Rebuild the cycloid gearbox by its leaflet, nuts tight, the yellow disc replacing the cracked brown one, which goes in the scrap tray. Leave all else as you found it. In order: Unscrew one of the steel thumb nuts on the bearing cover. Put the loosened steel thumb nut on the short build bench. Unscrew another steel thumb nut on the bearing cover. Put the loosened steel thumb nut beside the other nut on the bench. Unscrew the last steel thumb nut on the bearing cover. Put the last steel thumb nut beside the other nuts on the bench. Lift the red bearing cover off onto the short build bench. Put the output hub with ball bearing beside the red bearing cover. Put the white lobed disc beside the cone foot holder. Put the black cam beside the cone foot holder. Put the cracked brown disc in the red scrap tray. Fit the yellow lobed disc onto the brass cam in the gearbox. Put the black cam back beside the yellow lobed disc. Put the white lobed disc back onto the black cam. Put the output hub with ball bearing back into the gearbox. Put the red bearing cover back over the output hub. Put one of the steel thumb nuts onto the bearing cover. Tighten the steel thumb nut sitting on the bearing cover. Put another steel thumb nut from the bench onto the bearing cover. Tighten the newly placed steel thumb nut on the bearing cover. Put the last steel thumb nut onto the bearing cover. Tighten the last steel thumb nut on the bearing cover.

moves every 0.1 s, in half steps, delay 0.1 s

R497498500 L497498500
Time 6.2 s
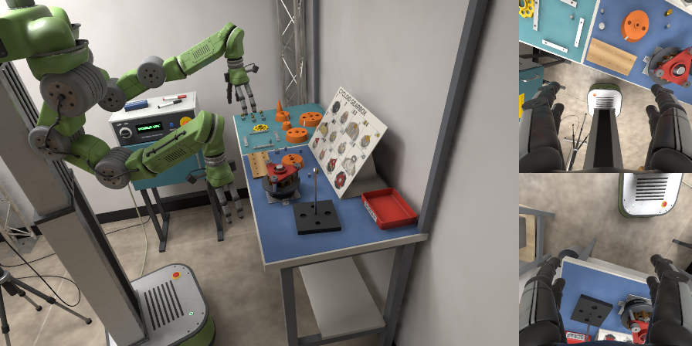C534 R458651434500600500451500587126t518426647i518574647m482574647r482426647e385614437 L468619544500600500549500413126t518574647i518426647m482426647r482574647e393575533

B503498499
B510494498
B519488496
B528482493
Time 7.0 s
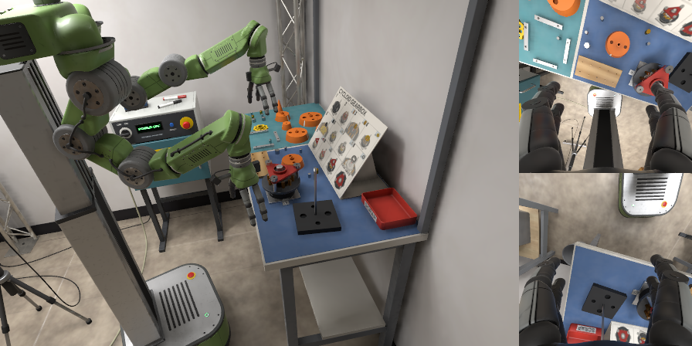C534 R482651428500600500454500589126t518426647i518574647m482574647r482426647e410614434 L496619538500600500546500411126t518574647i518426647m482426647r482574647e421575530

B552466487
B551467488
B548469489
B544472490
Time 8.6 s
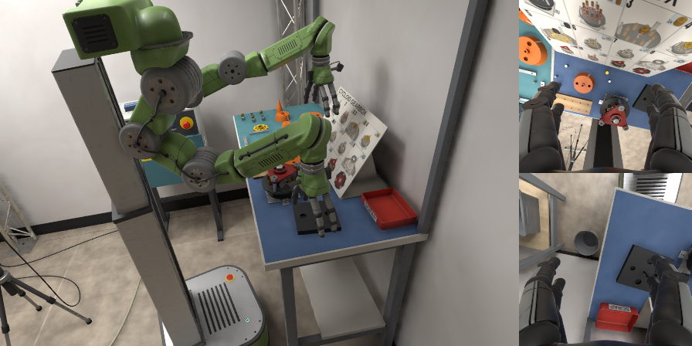C534 R522651416500600500459500591126t518426647i518574647m482574647r482426647e450614426 L542619525499600500541500409126t518574647i518426647m482426647r482574647e467575521

hold
R500492487t500503500i500498500m500498500r500502500 L480504497500506500500t500497500i500503500m500503500r500497500
R511486470t500508500i500492500m500492500r500508500 L463512488500514500500t500492500i500509500m500509500r500491500
R521478448t500512500i500488500m500488500r500512500 L441522478500522500500t500488500i500512500m500512500r500488500
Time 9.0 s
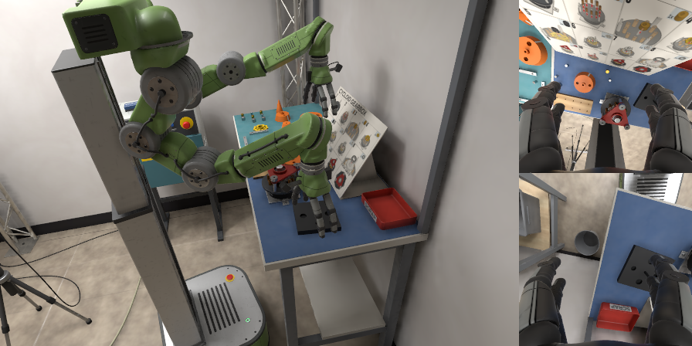C534 R522650414500600500459500591126t518428647i518572647m482572647r482428647e450614426 L540620525500600500538500407126t518572647i518428647m482428647r482572647e466576521

R526474429t500510500i500489500m500489500r500511500 L424528470500530500500t500489500i500511500m500511500r500489500
R529466413t500508500i500489500m500489500r500510500 L408534465500536500500t500492500i500511500m500511500r500489500
R529462406t500506500i500489500m500489500r500511500 L401538464499538502500t500494500i500511500m500511500r500489500e413550487
R528460402t500505500i500489500m500489500r500511500 L396540463500540503500t500495500i500511500m500511500r500489500
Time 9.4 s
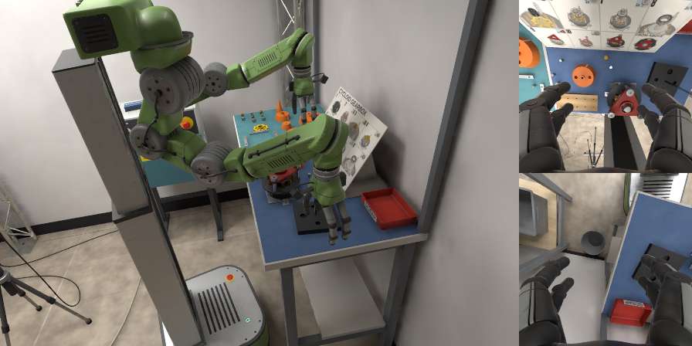C534 R529645398499600501459499591100t518441647i518558647m482558647r482442647e459609422 L524626518501600500516500401100t518559647i518443647m482443647r482557647e451583518

R526460400t500505500i500489500m500489500r500511500 L396542463500542503500t500494500i500511500m500511500r500489500
R525460402t500507500i500489500m500489500r500511500 L399540463500540503500t500493500i500511500m500511500r500489500
R520462401t500508500i500489500m500489500r500511500 L404542464499538504500t500492500i500511500m500511500r500489500
R517460399t500509500i500489500m500489500r500511500e543456447 L414538470499534504500t500492500i500512500m500512500r500488500
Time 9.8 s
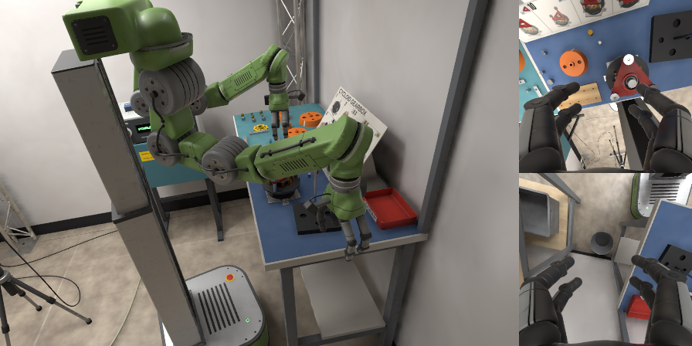C534 R535636374499600501459499591076t518450647i518542647m482542647r482457647e473599410 L500635509501600500483500401075t518549647i518458647m482458647r482542647e427600515

R515460399t500509500i500488500m500488500r500512500e541456443 L430532475499528504500t500491500i500512500m500512500r500488500
R511460396t500509500i500488500m500488500r500512500e538458440 L454528484500518503500t500491500i500512500m500512500r500488500
R509462397t500508500i500487500m500487500r500513500e534454438 L477526494499508502500t500491500i500512500m500512500r500488500
R506460397t500511499i500488499m500488499r500512499e530448437 L491518498t500489500i500513500m500513500r500487500
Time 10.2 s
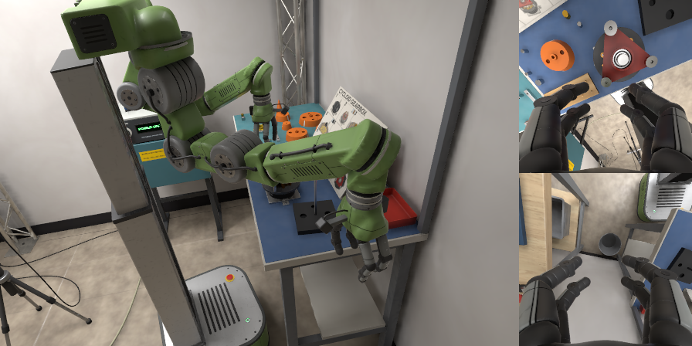C534 R537629355499600501459498591054t518460647i518530647m482530647r482469647e479591401 L490641505501600500470500405053t518540647i518470647m482470647r482530647e418604515

R500462400t500512499i500494499m500494499r500506499e527452437 L497512500t500488500i500507500m500507500r500493500
R497466408t500512500i500496500m500496500r500504500e522460441 Lt500487500i500506500m500506500r500494500
R495472419t500508500i500499500m500499500r500501500 L496502502t500487500i500504500m500504500r500496500
R495480439t500502499i500492498m500492498r500508498 Lt500497499i500507498m500507498r500493498
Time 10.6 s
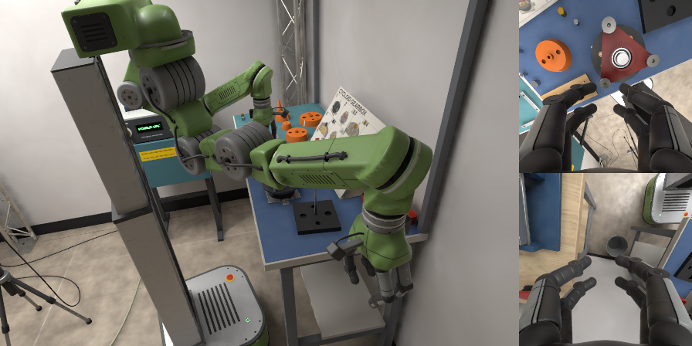C534 R538621333499600501459498591030t518475647i518522647m482522647r482478647e486578385 L490643505500600499470500405026t518523647i518481647m482481647r482519647e417606516

R494490462t500502500i500499500m500499500r500501500 Lt500493497i500513495m500513495r500487495
R497498485t500502500i500498500m500498500r500502500 Lt500498499i500502499m500502499r500498499
Rt500509498i500491497m500491497r500509497 Lt500492498i500506498m500506498r500494498
Rt500503500i500502500m500502500r500499500 Lt500489497i500511496m500511496r500489496
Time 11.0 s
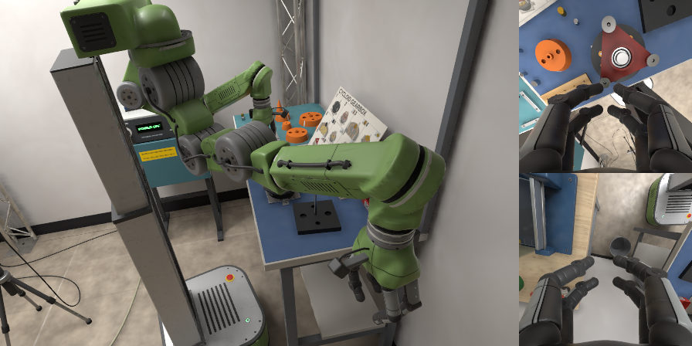C534 R538621327500600501459499591022t518479646i518517646m482517646r482483646e487577382 L490643505500600499470500405013t518517645i518488644m482488644r482512644e417606516

Rr500497501 Lt500501501i500494502m500494502r500506502
R497498500
Ri500503501m500503501 Lt500506503i500489504
L494498501
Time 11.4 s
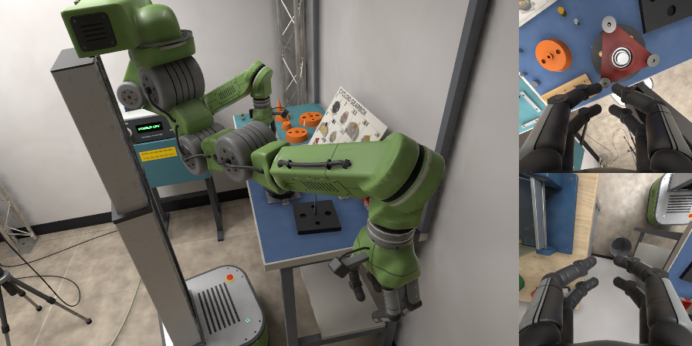C534 R538621327500600500459500591024t518480646i518520646m482520646r482480647e487577382 L490643505500600499470500405017t518517646i518484646m482484646r482516646e418606516

hold
hold
hold
L499512502500492500500
L500528503500486500500
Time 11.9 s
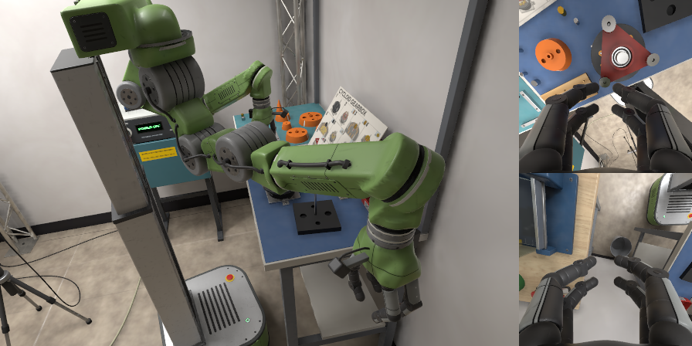C534 R538621327500600500459500591025t518480646i518521646m482521646r482480647e487577382 L490643505500600499470500405018t518517647i518483647m482482646r482518646e417606516

L500544503500490500500
L499554502
L496554502
L496550502
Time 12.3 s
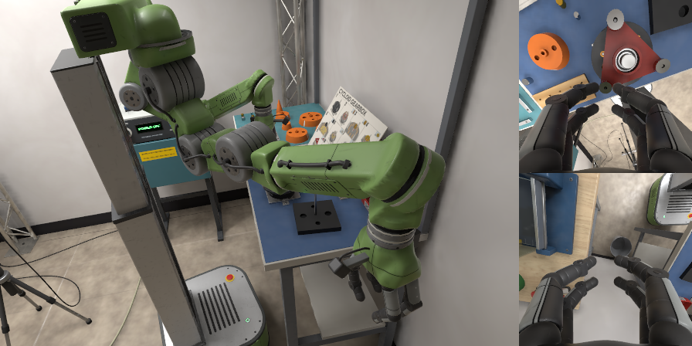C534 R538621327500600500459500591025t518480646i518521646m482521646r482480647e487577382 L490652505500600500476500403018t518517647i518483647m482482646r482518646e417612516

L497538500
L497528500
L499512502
hold
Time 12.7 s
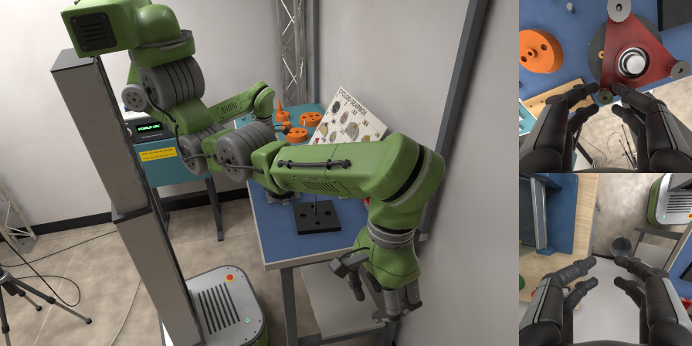C534 R538621327500600500459500591025t518480646i518521646m482521646r482480647e487577382 L490660505500600500476500403018t518517647i518483647m482482646r482518646e416617516

hold
L496500502
Lt500497500i500503500m500502500r500498500
L497500500500498500500t500495500i500505500m500504500r500496500
L499498502500494500500t500495500i500505500m500504500r500496500
L499498502500494500500t500495500i500505500m500504500r500496500e500492500
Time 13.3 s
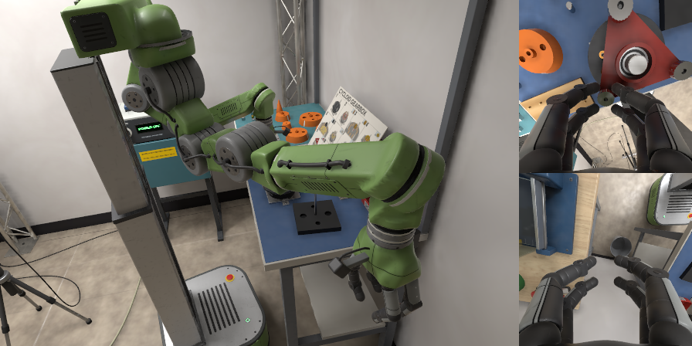C534 R538621327500600500459500591025t518480646i518521646m482521646r482480647e487577382 L490661506500600500477500403012t518514647i518486647m482485646r482515646e416617516

L499500502500494500500t500495500i500505500m500504500r500495500
L497500500500494500500t500495500i500505500m500505500
Lt500495500i500505500m500505500r500495500
L497498500500496500500t500496500i500505500m500505500r500495500
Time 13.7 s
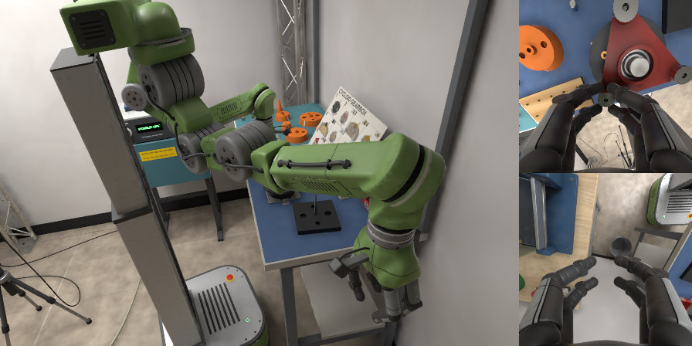C534 R538621327500600500459500591025t518480646i518521646m482521646r482480647e487577382 L490661506500600500481500402000t518508647i518491647m482489646r482511646e416616516

L497500500500494500500m500505500r500495500
L496500502500494500500t500498499i500502499m500501500r500499500
L496498502500486500500t500495497i500507496m500505497r500495497
L497500503500448500500t500490496i500513494m500511495r500489495
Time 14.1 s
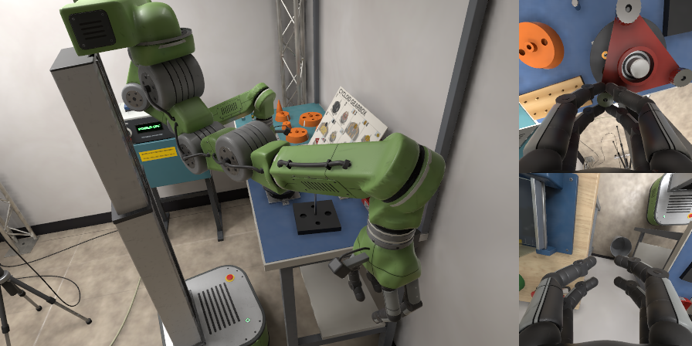C534 R538621327500600500459500591025t518480646i518521646m482521646r482480647e487577382 L490661505500600500484500401000t518507647i518493648m482493647r482508647e416617516

L499500502501406498500
L497498500501384498500t500490496i500513495r500489496
L497496500500380500500t500490495i500514494m500512495r500489495
L499498502500380500500t500489495i500515493m500513494r500488494e506510499
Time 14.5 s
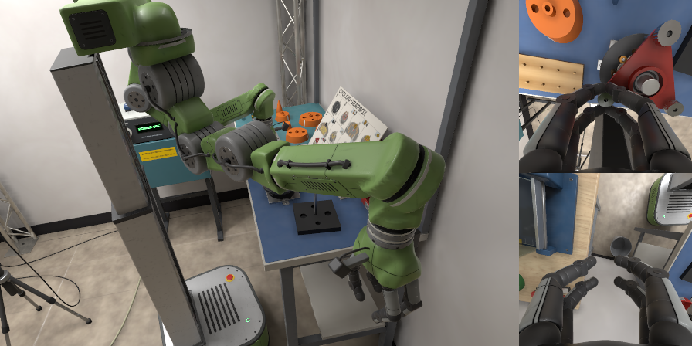C534 R538621327500600500459500591025t518480646i518521646m482521646r482480647e487577382 L490661506500600500541500409000t519505647i518494647m482494646r482505646e416619516

L499498502500380500500e503504500
L499498502500378500500e501500498
L499498502500380500500e501498498
L499498502500380500500e501500498
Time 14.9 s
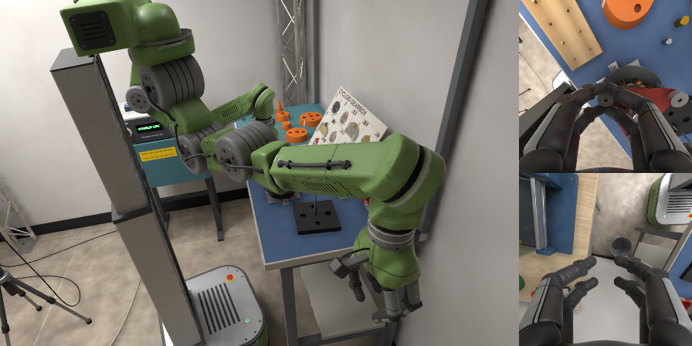C534 R538621327500600500459500591025t518480646i518521646m482521646r482480647e487577382 L490661506500600500597500475000t519505647i518494647m482494646r482505646e417621516

L499498502500380500500e501500498
Re501502498 L499498502500380500500e501496498
L499498502500380500500e500498500
L496498502500380500500e501502498
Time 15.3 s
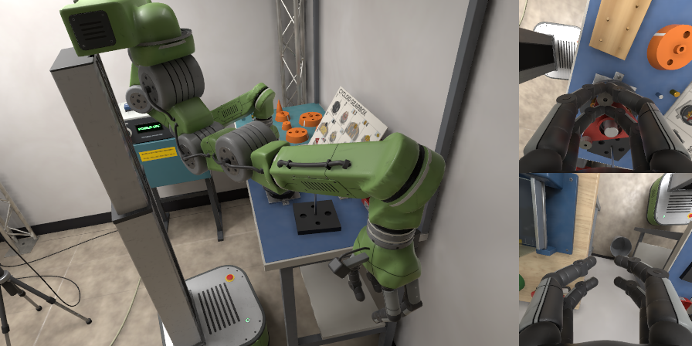C534 R538621327500600500460500591025t518480646i518521646m482521646r482480647e487577382 L490661505500600500581500558000t519505647i518494647m482496645r482503645e417621516

L496498502500380500500e503502500
L497498500500380500500e503498500
Re501502498 L497498500500378500500e503494500
Re501504498 L496498502500378500500e501494498
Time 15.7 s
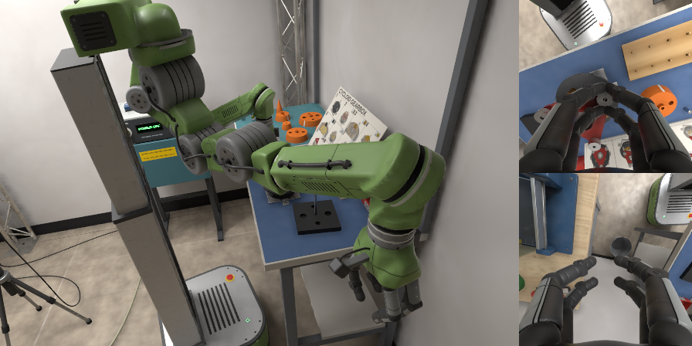C534 R538621327500600500459500591025t518480646i518521646m482521646r482480647e487578382 L490661506500600500495500600000t519505647i518494647m482495646r482503645e417621516

L497498500500380500500
L497498500500380500500
L499498502500380500500
L499498502500380500500
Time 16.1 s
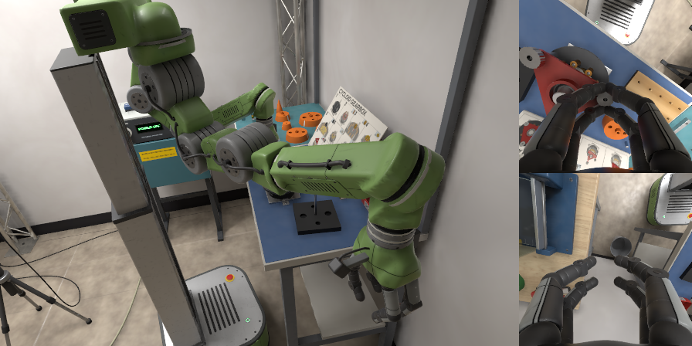C534 R538621327500600500459500591025t518480646i518521646m482521646r482480647e487578381 L490661506499600500427499568000t519505647i518494647m482495646r482503645e418622516

L497498500500380500500
L497498500501380498500
L497498503500388500500
L499498502498428499500
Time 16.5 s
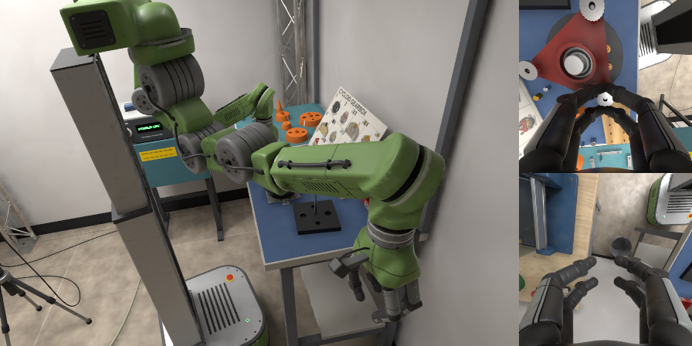C534 R538621327500600500459500591025t518480646i518521646m482521646r482480647e487578381 L490661506500600500403500476000t519505647i518494647m482496645r482503645e419626515

hold
L496498502500496500500
hold
Lt499491496i500513494m500509496r500492497
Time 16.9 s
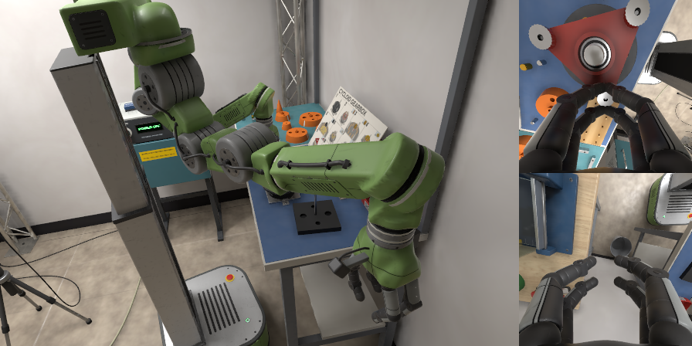C534 R538621327500600500459500591025t518480646i518521646m482521646r482480647e487578381 L490661506500600499410499456000t519505647i518494647m482496646r482503645e419626516

Lr500492496
L499498502501502498500t500495497i500508496m500505497r500497498
L499498502501512498500t500503498i500498498m500496499r500505500
L496500502500550500500t500509499i500492499m500490501r500511501
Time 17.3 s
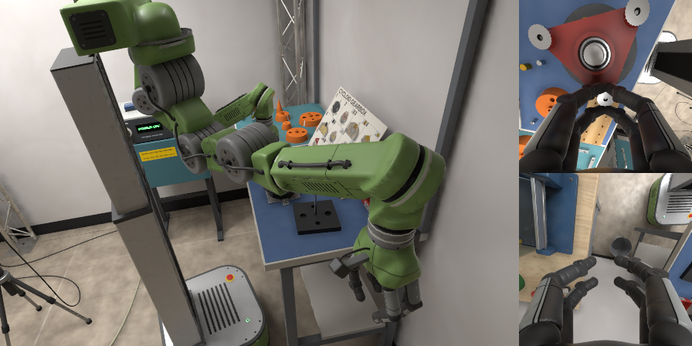C534 R538621327500600500459500591025t518480646i518521646m482521646r482480647e487578381 L490661506500600500410500457000t519506647i518494647m482497645r482504645e419626515

L497498500500588500500i500491500m500488502r500512502
L497498500500608500500t500507501i500492501m500490502
L497500500500612500500m500495501r500504501
L497500500500612500500t500501500i500499500m500499500r500501500
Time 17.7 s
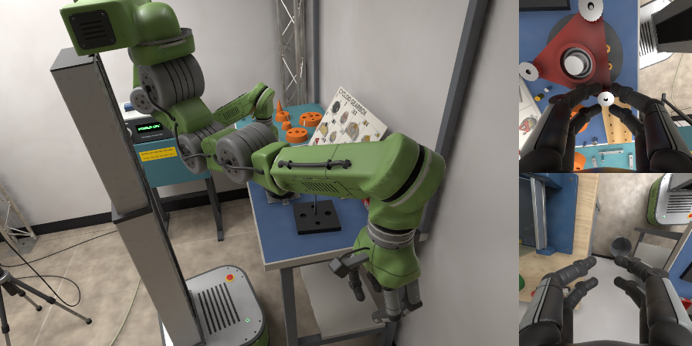C534 R538621327500600500459500591025t518480646i518521646m482521646r482480647e487578381 L490661506500600500400500510012t519514646i518486646m482486646r482514646e418624516

L497498500500612500500
L497498500500612500500
L497500500500612500500
L497500500500614500500
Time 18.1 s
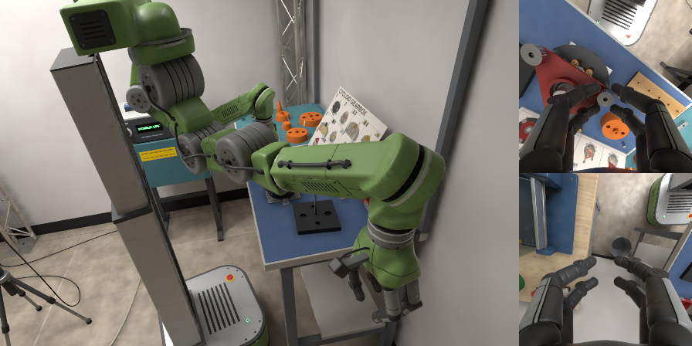C534 R538621327500600500459500591025t518480646i518521646m482521646r482480647e487578381 L490661506500600500448500586014t519515646i518485646m482485646r482515646e417619516

L497498500500612500500
L499498502500612500500
L497500503500612500500
L496500502500612500500
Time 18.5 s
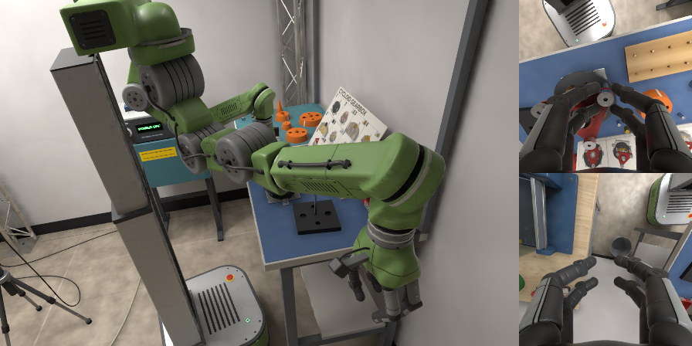C534 R538621327500600500459500591025t518480646i518521646m482521646r482480647e487578381 L490661506500600501519500598014t519515646i518485646m482485646r482515646e416617516

L497498500500612500500
L497498500500612500500
L497498500500612500500
L496500502500614500500
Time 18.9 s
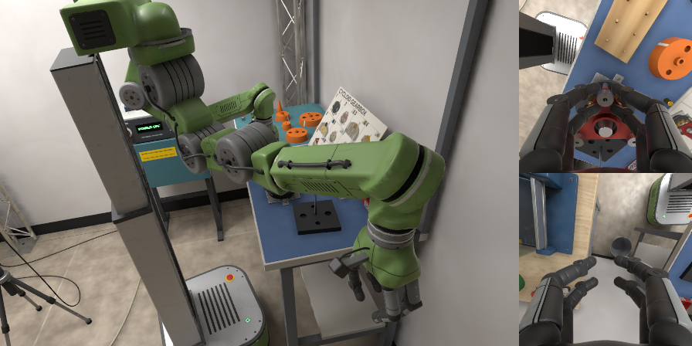C534 R538621327500600500459500591025t518480646i518521646m482521646r482480647e487578381 L490661506500600500585500553014t519515646i518485646m482485646r482515646e415613516

L499498502498612499500
L499498502498612499500
L497498500500612500500
Re501498498 L496500502500612500500e500500500
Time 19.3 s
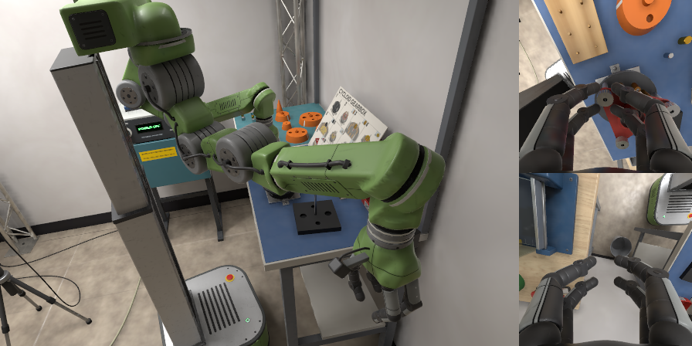C534 R538621327500600500459500591025t518480646i518521646m482521646r482480647e487578381 L490661506500600500593500463014t519515646i518485646m482485646r482515646e414608516

L497500500498612499500
L499500502498612499500
L499498502501612498500
L496498502501612498500
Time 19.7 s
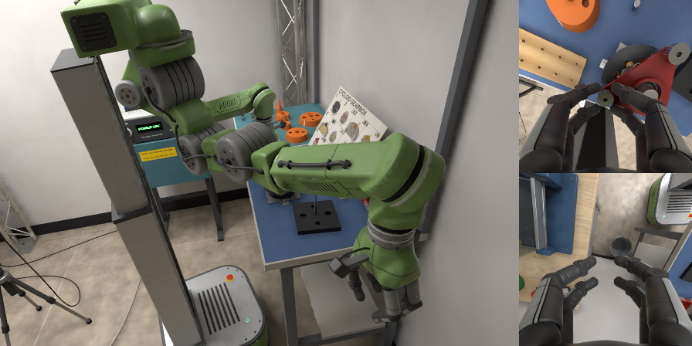C534 R538621327500600500460500591025t518480646i518521646m482521646r482480647e487578382 L490661505500600499545500411014t519515646i518485646m482485646r482515646e414608516

L497498500500604500500
L497500500500568500500
hold
hold
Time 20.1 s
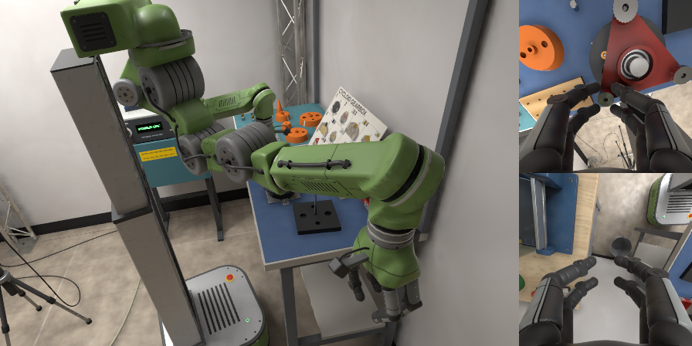C534 R538621327500600500459500591025t518480646i518521646m482521646r482480647e487578382 L490661505500600500476500403014t519515646i518485646m482485646r482515646e414604516

hold
L497498503500498500500t500496500i500505500m500504500r500496500
L497498503500496500500
L499500502500494500500t500496500m500504500r500496500
L497500500498494499500t500496500i500505500m500505500r500496500
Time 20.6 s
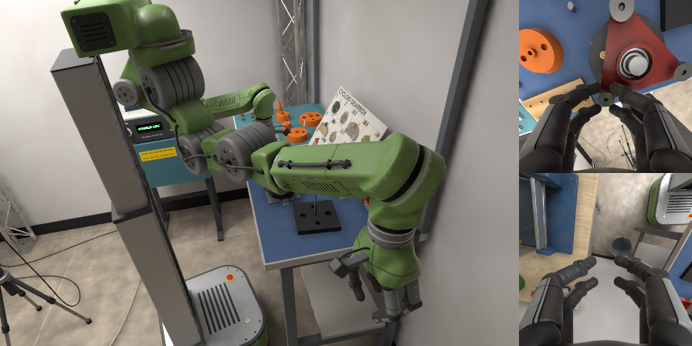C534 R538621327500600500459500591025t518480646i518521646m482521646r482480647e487578382 L490661506500600500478500403007t519512646i518489647m482488646r482512646e414605516

L497500500498494499500t500496500i500505500r500496500
L497498500500494500500t500496500i500505500m500505500r500496500
L499498502500494500500t500496500i500504500m500505500r500495500
L499498502500488500500t500496500r500495500
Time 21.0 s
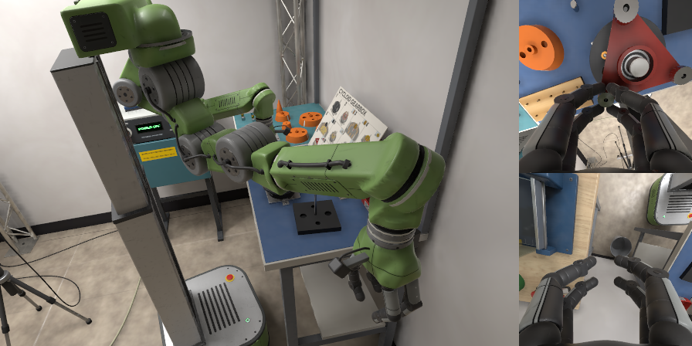C534 R538621327500600500459500591025t518480646i518521646m482521646r482480647e487578382 L490661506500600500482500402000t519508647i518493647m482492647r482509647e414605516

L497498500500448500500t500496499i500506498m500506498r500494498
L497500500500404500500t500492497i500512495m500511495r500489495
L499500502500384500500t500490495i500515493m500514493r500487493
L499498502500380500500t500490495i500516492m500515493r500486493
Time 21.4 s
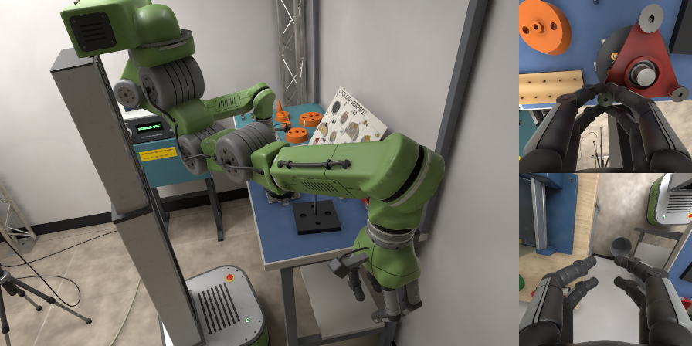C534 R538621327500600500459500591025t518480646i518521646m482521646r482480647e487578382 L490661506500600500529500404000t519506647i518494647m482494647r482506646e414608516

L499498502500378500500
L499498502500378500500
L499498502500378500500i500515493
L499498502500380500500
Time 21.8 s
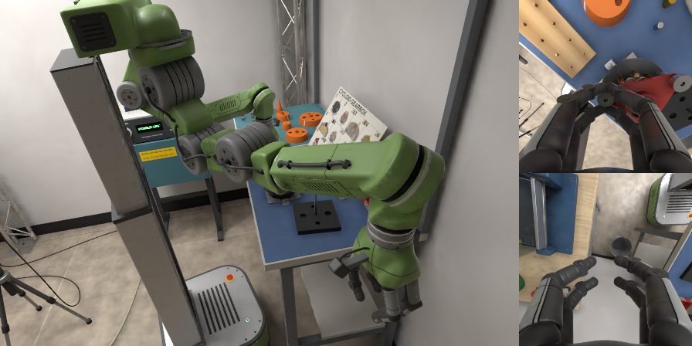C534 R538621327500600500459500591025t518480646i518521646m482521646r482480647e487578382 L490661506500600500593500462000t519506647i518495647m482494647r482506646e415613516

L499498502500380500500
L499498502500380500500
L499498502502380501500
L499498502502380501500
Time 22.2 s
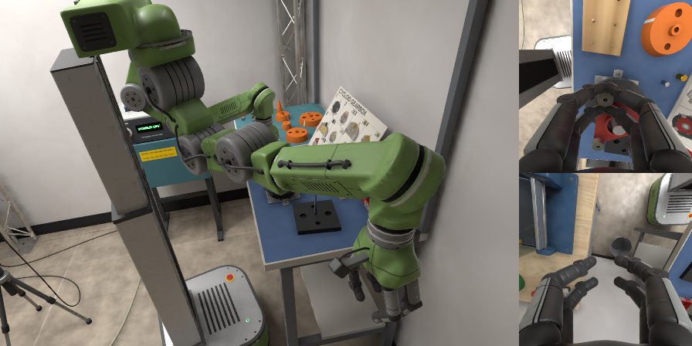C534 R538621327500600500459500591025t518480646i518521646m482521646r482480647e487578382 L490661505500600500588500548000t519506647i518495647m482494647r482505646e416617516

L499498502500380500500
L499498502500380500500
L499498502500378500500e503506500
L499498502500378500500e501500498
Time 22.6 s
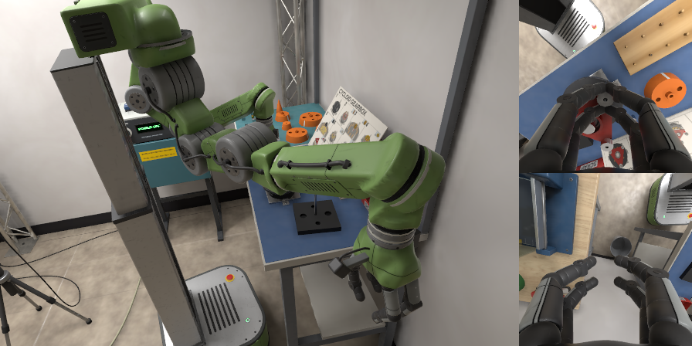C534 R538621327500600500459500591025t518480646i518521646m482521646r482480647e487578382 L490661506500600500529500596000t519506647i518495647m482494647r482505646e417621516

L497498503500380500500e500500500
L499498502500380500500e500500500
L499498502500378500500e500496500
L497498503500378500500e500498500
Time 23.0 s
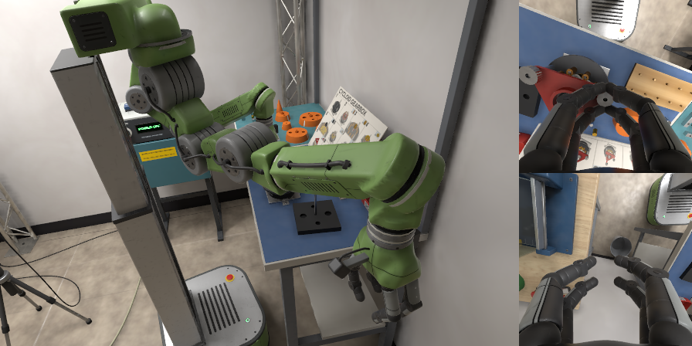C534 R538621327500600500459500591025t518480646i518521646m482521646r482480647e487577382 L490661505499600500435500576000t519506647i518495647m482494647r482505646e417620516

L497498503500380500500e500502500
L499498502500380500500e500502500
L499498502501378498500
L497498503501386498500
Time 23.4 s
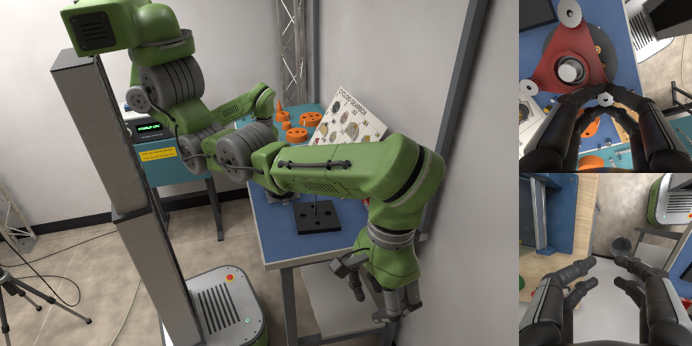C534 R538621327500600500459500591025t518480646i518521646m482521646r482480647e487578382 L490661506499600500400499498000t519506647i518495647m482494647r482505646e418621516

L496498502500428500500
hold
L497498500500496500500
Lt499491496i500513494m500512494r500489495
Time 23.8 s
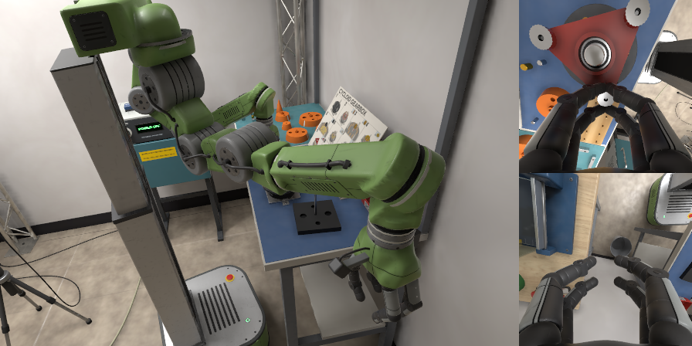C534 R538621327500600500459500591025t518480646i518521646m482521646r482480647e487578382 L490660506499600500410500456000t519506647i518495647m482494647r482506646e418623516

Lt499493497i500511495m500510496r500491496
hold
L497500503500502500500t500497498i500506497m500505497r500495498
L497500503500512500500t500503499i500497499m500497499r500503499
L496498502500550500500t500508500i500491500m500492500r500508500
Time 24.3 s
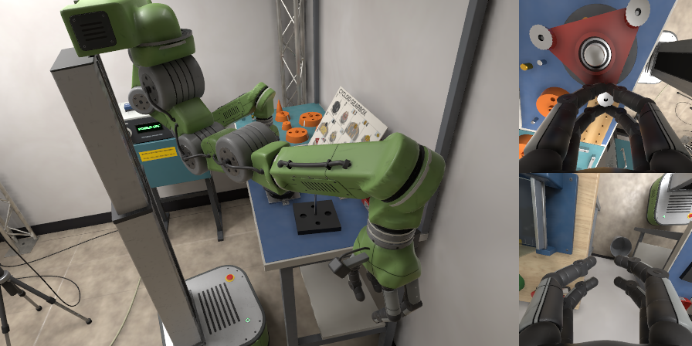C534 R538621327500600500459500591025t518480646i518521646m482521646r482480647e487578382 L490661506500600500410500456000t519507647i518495647m482494647r482506647e418623516

L496498502500588500500i500491500m500492500r500508500
L497500500498608499500t500506500i500491500r500507500
L497500500498612499500t500502500i500496500r500503500
L499500502500612500500
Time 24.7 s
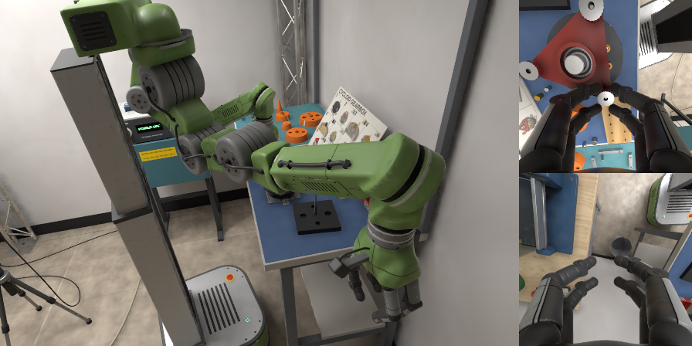C534 R538621327500600500459500591025t518480646i518521646m482521646r482480647e487578382 L490660506500600500400500509012t519514647i518486647m482487646r482514646e417621516

L499498502500612500500m500499500
L497498500500612500500
L497500500500612500500
L497498500500614500500
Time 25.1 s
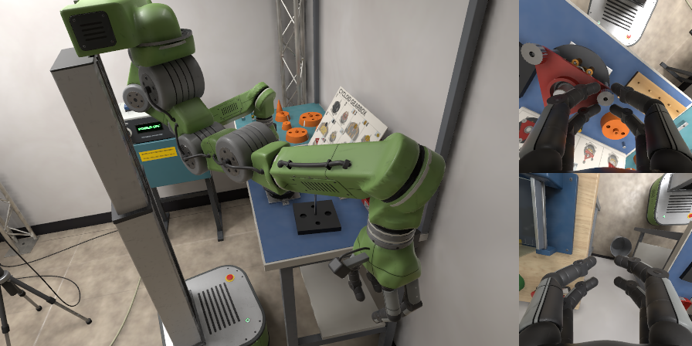C534 R538621327500600500459500591025t518480646i518521646m482521646r482480647e487578382 L490660506500600500440500580014t519515647i518485647m482485646r482515646e416617516

L496498502500612500500
L496498502500612500500
L497500500500612500500
L497500500498612499500
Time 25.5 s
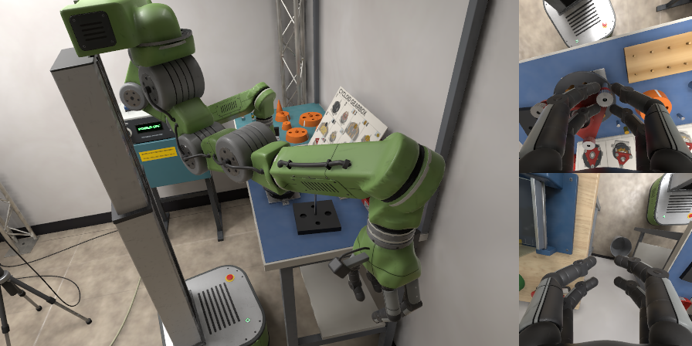C534 R538621327500600500459500591025t518480646i518521646m482521646r482480647e487578382 L490660506499600500528500596014t519515647i518485647m482485646r482515646e415612516

L499498502498612499500
L499498502500614500500
L499498502501614498500e498492499
L497500500498612499500
